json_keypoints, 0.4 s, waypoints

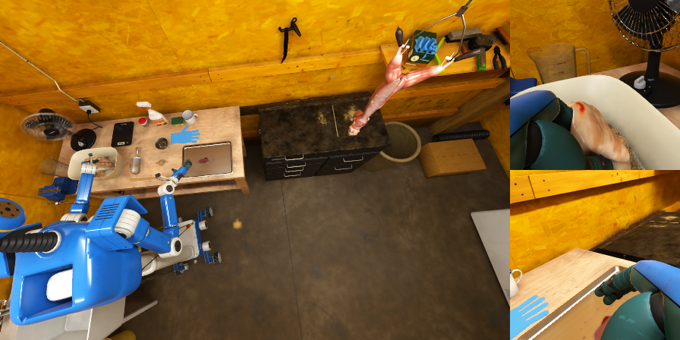R 435 -343 1047, 74 19 -65, 25 -97 0, 96, tips 15 -12 123, 21 106 124, 4 106 125. L 669 286 994, 58 -9 -81, -15 -99 0, 0, tips 16 -41 124, 22 -52 126, 3 -51 125. Base. Camera -114 -796 2231, 31 -2 -95, -25 -97 -6
{"right": {"points": [346.4, -365.6, 1124.9, 420.6, -286.7, 1047.3, 449.4, -399.1, 1047.2], "thumb": [15.0, -12.0, 123.1], "index": [21.2, 105.6, 124.2], "middle": [4.1, 106.3, 125.3]}, "left": {"points": [599.4, 296.7, 1090.9, 667.6, 276.1, 993.8, 670.7, 295.8, 993.8], "thumb": [15.6, -40.9, 124.0], "index": [22.0, -52.3, 126.2], "middle": [3.1, -50.7, 124.8]}, "base": [0.0, 0.0, 0.000]}

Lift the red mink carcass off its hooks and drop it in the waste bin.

{"right": {"points": [346.3, -365.6, 1125.0, 420.6, -286.7, 1047.4, 449.3, -399.0, 1047.3]}, "left": {"points": [599.4, 296.7, 1091.0, 660.8, 232.1, 994.0, 677.3, 339.7, 993.9], "thumb": [15.1, 5.5, 124.1], "index": [21.3, -99.0, 124.8], "middle": [3.8, -98.1, 125.2]}, "base": [0.0, 0.1, 0.000]}
